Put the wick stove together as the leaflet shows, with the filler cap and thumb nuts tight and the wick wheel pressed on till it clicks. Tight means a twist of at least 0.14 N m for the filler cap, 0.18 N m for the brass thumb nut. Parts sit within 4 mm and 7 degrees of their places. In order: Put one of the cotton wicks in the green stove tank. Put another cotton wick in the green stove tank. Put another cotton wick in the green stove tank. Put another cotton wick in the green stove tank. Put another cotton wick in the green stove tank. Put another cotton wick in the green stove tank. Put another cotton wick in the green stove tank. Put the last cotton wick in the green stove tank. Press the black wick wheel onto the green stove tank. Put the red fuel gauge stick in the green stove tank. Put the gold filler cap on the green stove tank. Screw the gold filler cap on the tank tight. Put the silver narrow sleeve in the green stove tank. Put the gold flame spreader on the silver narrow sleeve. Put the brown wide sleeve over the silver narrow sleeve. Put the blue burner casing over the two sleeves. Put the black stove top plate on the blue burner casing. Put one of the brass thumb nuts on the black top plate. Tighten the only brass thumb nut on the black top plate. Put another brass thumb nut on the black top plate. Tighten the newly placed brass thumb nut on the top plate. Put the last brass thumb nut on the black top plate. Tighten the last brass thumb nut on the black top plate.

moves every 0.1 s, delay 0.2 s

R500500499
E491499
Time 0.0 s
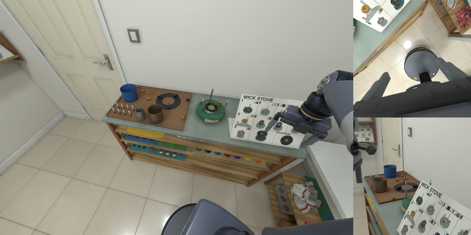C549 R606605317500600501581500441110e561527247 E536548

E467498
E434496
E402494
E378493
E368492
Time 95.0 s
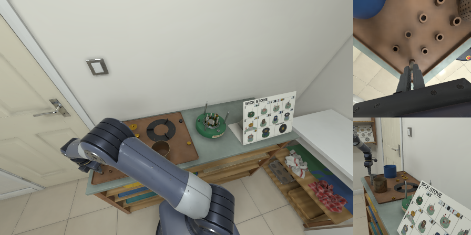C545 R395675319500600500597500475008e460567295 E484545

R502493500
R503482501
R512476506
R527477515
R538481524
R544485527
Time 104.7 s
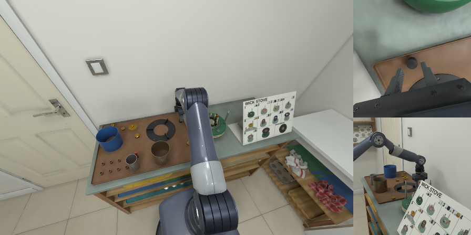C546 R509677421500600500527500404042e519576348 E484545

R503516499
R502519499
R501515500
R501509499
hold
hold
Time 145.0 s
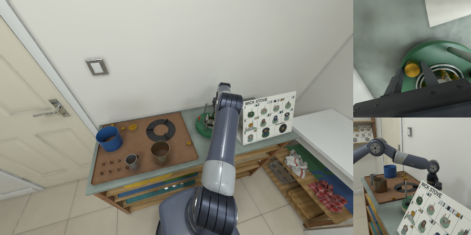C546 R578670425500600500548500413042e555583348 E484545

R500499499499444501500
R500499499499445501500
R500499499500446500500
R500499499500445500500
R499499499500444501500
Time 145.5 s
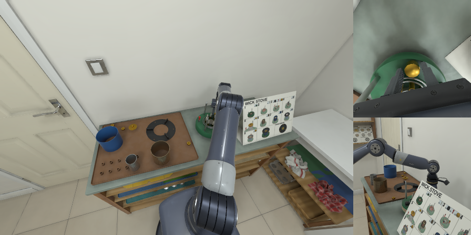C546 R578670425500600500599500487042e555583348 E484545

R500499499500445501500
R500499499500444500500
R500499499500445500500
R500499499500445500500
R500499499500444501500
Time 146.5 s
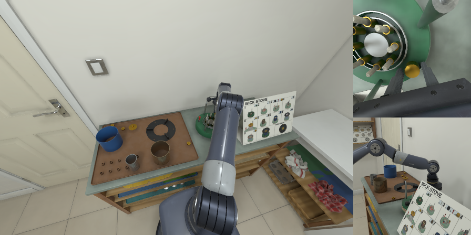C546 R578670425500600500452500588042e555583348 E484545

R500499499500467501500
R500499499500489500500
hold
hold
R500499499500504500460
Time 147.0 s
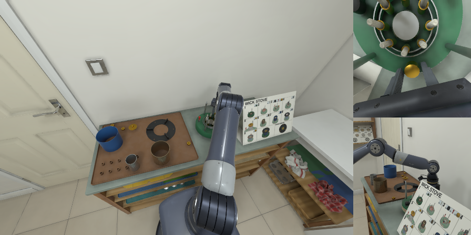C546 R578670425500600500411500545042e555583348 E484545

R500499499500510500460
R500499499500528500460
R499499499501546500500
R499499499501554499500
R499499499500555499500
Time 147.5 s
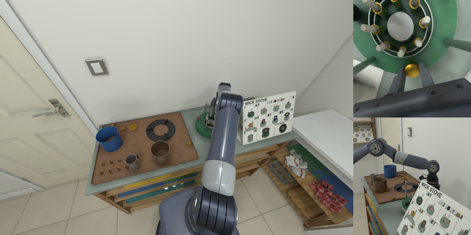C546 R578670425500600500422500563032e555583348 E484545

R499499499500556500500
R499499499500556500500
R499499499500556499500
R499499499500556499500
R499499499500556500500
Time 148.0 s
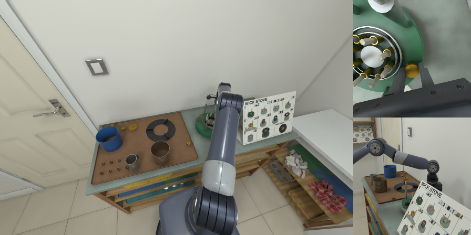C546 R578670425500600500513500599031e555583348 E484545

R499499499501556500500
R499499499501556499500
R499499498500556499500
R499499498500556500500
R499499498501555500500
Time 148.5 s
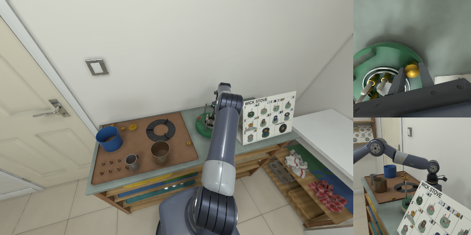C546 R578670425500600500592500538031e555583348 E484545

R499499498500555499500
R499499498500555499500
R499499498500556499500
R499499499500556499500
R499499499500556499500
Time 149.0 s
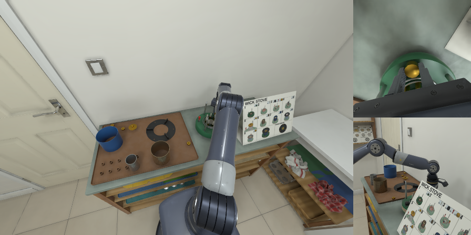C546 R578670425500600500580500440031e555583348 E484545

R499499499500556499500
R499499499500556499500
R499499499500555500500
R499499499500555500500
R499499499500556499500
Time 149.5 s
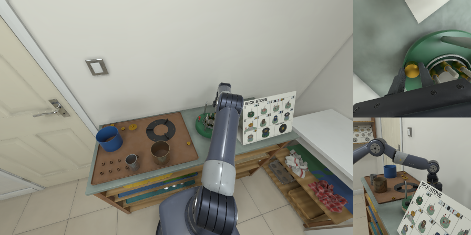C546 R578670425500600500487500401031e555583348 E484545

R499499499500556499500
R499499499501556499500
R499499499501556499500
R499499499501552499500
R499499499500532499500
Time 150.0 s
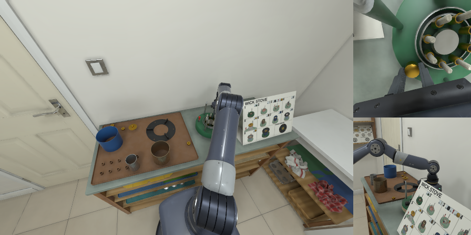C546 R578670425500600500404500472031e555583348 E484545

R499499499500512499500
hold
hold
R499499499500496500514
R499499499500490500511
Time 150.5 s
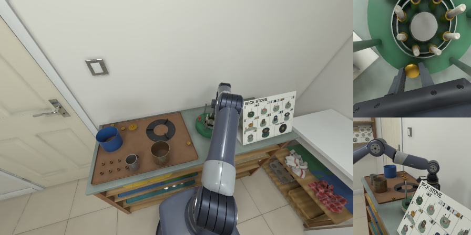C546 R578670425500600500401500511031e555583348 E484545

R499499499500473500500
R500499499500457500500
R501499499500450500500
R500499499500449500500
R500499499500448501500
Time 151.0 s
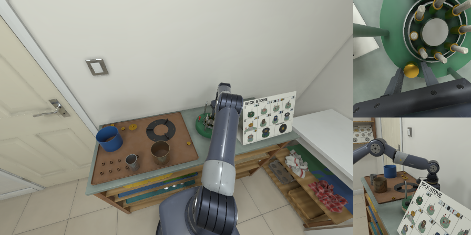C546 R578670425500600500407500464042e555583349 E484545

R500499499500448501500
R501499499500448501500
R500499499500448501500
R500499499500449500500
R500499499500448500500
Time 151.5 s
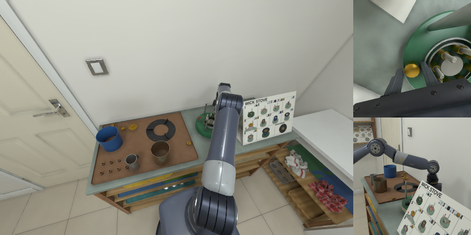C546 R578670425500600500478500403042e555583348 E484545

R499499499500448501500
R500499498500447501500
R500499498500448500500
R500499499500451500500
R499499499499470500500
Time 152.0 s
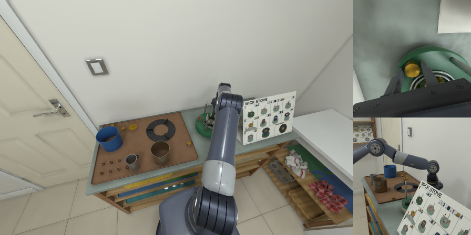C546 R578670425500600500569500427042e555582348 E484545

R500499499
R500499499500499500500
hold
R500499499501500500460
R500499499500503500460
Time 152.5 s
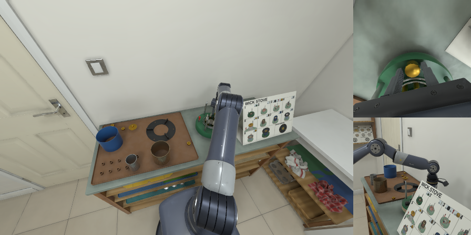C546 R578670425500600500590499457042e555583348 E484545

R500498499500510500462
R499499499500526500500
R499499499501542500500
R499499499501550499500
R500499499500552499500
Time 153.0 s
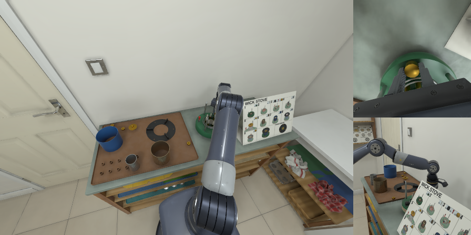C546 R578670425500600500575500434032e555583348 E484545

R500499499500551500500
R500499499500552500500
R500499499500552499500
R500499499500551499500
R499499499500552499500
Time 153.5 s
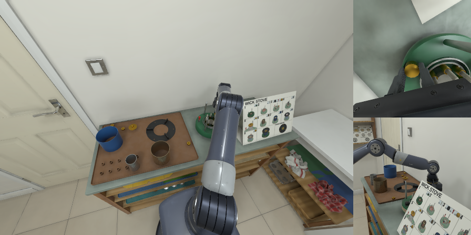C546 R578670425500600500488500401032e555583348 E484545

R499499499501548499500
R500499498500532500500
hold
hold
R499499498500500500500
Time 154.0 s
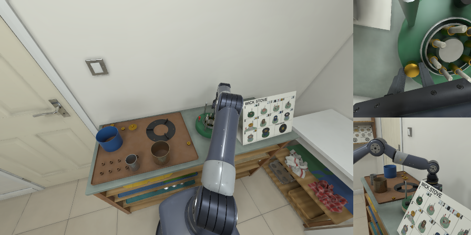C546 R578670425500600500425500434032e555583348 E484545

hold
R499499498500500500500
hold
R500499498500503500500
R500499498500519500500
R499499498500534500500
R499499499500526500500
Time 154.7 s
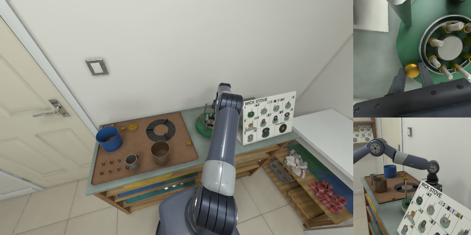C546 R578670425500600500417500445032e555583348 E484545

R499499499500511500500
hold
hold
R499499499500520500500
R499499499500536500500
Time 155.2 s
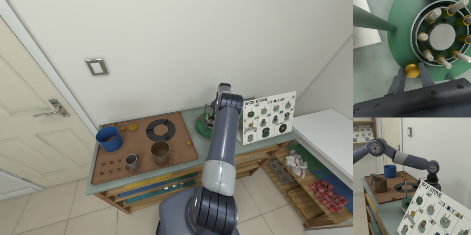C546 R578670425500600500406500465032e555583348 E484545

R499499498500527500500
R499499498500510500500
hold
hold
R499499499500501500514
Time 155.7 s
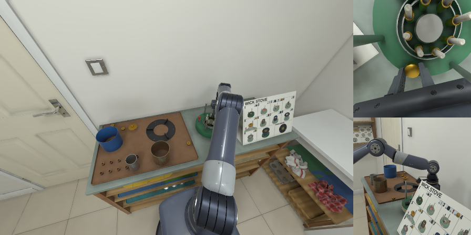C546 R578670425500600500400500499032e555583348 E484545

R499499499500501500510
hold
hold
R500497499
R500492499
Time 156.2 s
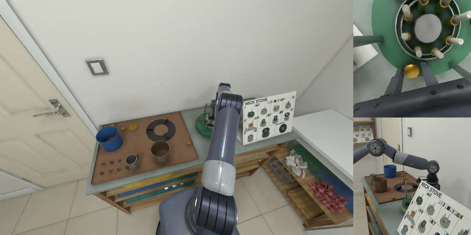C546 R578670425500600500400500500042e555583348 E484545

R500486499
R500481499
R500481499
R500487499
hold
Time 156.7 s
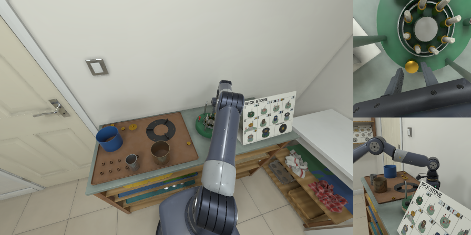C546 R578664425500600500400500500042e555581348 E484545

hold
hold
R497488498500498500534
R492476496500495500500
R480469492500491500500
R468471486500487500500
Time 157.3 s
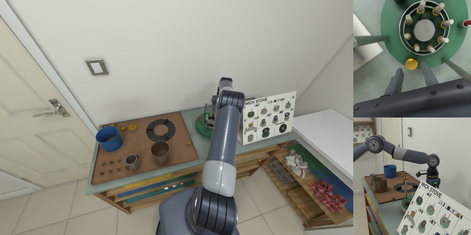C546 R577659425500600500400500498047e554579347 E484545

R459476481500485500500
R456483477500484500500
R454488475500482500500
R453491473500482500500
R454494473500482501500
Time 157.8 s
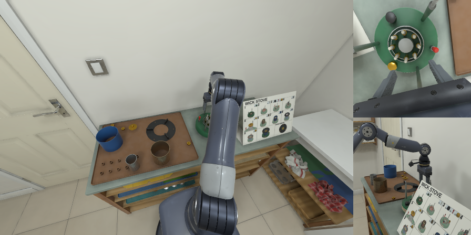C546 R557647416501600500404501472076e544561338 E484545

R455496472500481501500
R457497472499481501500
R459498473499482500500
R459499473500481500500
R459499472500481501500
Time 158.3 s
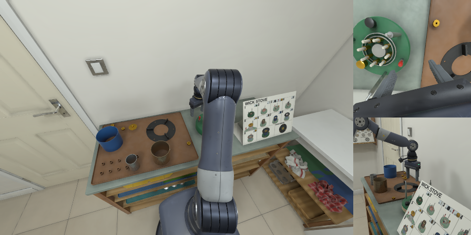C546 R530645400501600500422501438076e531546325 E484545

R460499472499481501500
R461500472499482500500
R462501472500482500500
R462501472500481501500
R462501472500481501500
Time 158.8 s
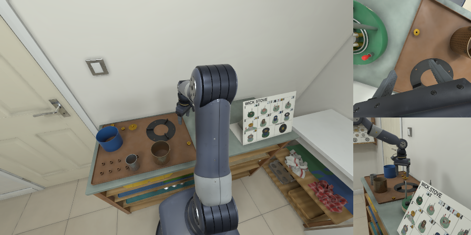C546 R511645386501600500445501416076e523541317 E484545

R462501472500482501500
R462502471499482500500
R462503470499481500500
R462503470500481501500
R462503470500482501500
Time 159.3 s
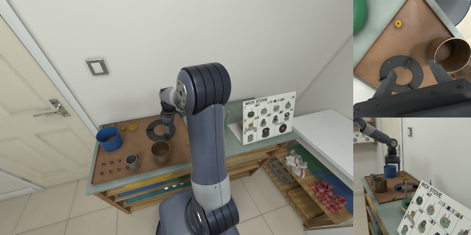C546 R489646371501600500478500402076e516537308 E484545

R460503469500482501500
R460504468499481500500
R460505467499481500500
R460506467500482501500
R460506466500483501500
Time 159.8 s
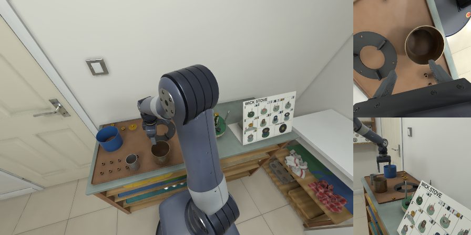C546 R465649352501600500517500402076e506536300 E484545

R460507466499483500500
R460509467499484501500
R463511469500486501500
R473514476500490501500
R484515485500495501500
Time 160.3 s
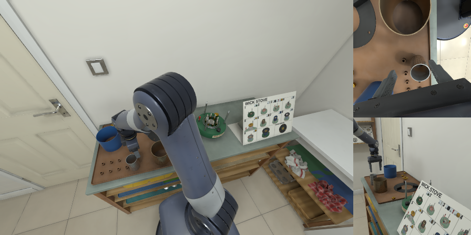C546 R446653336500600500544500410076e497538296 E484545

R493510493
hold
R501500500499500500500
hold
R501499500
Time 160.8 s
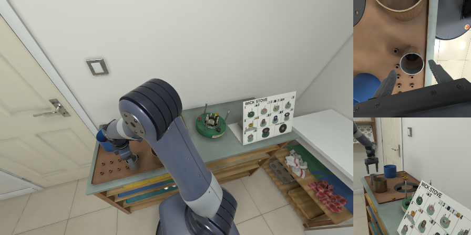C546 R439658330500600500550500414076e490541295 E484545

hold
hold
hold
R502499501
hold
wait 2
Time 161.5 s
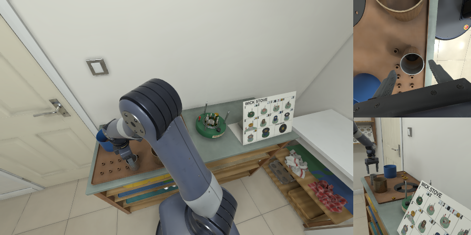C546 R439658330500600500551500414076e490541296 E484545

R502511500
R503522500
R503525500
R502521500
R502512500
hold
